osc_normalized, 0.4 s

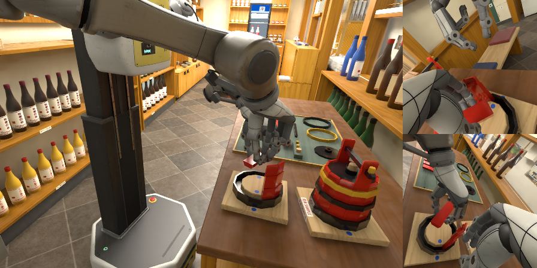R 585 -261 1012, -1 -1 -100, 46 89 -1, 22, tips 15 32 134, 26 69 135, 6 70 136, -11 44 71. L 554 -140 929, 6 -6 -100, -90 44 -8, 27, tips 15 -29 134, 26 -72 136, 7 -72 135, -11 -47 60. Base. Camera 641 -735 1267, -36 83 -43, 91 42 4

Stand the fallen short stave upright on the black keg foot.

[-0.018, 0.575, 0.099, -0.003, 0.004, -0.424, 0.58, 0.000, 0.000, 0.000, 0.000, 0.000, 0.000, 0.000, 0.000, 0.000, 0.000, 0.000, 0.000, 0.017, 0.360, 0.068, 0.426, -0.535, -0.340, 0.77, 0.000, 0.000, 0.000, 0.000, 0.000, 0.000, 0.000, 0.000, 0.000, 0.000, 0.000, 0.000, 0.000, 0.000, 0.000]
